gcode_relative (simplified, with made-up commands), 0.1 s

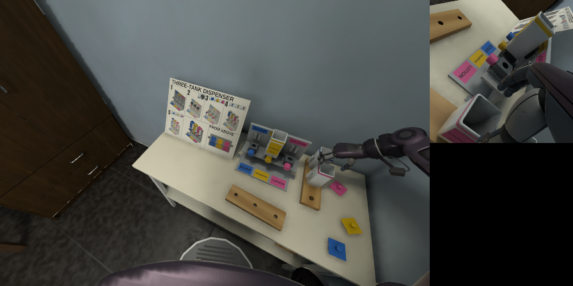R 461 -395 165, 0 0 -100, 32 95 0, 64, tips 12 1 105, 20 77 105, 5 77 105, -8 34 56, -18 33 50. Base. Head 7 52. Camera 125 5 669, 61 7 -79, 12 -99 0

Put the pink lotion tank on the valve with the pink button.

G91 G1 X-0.1 Y0.0 Z-8.0
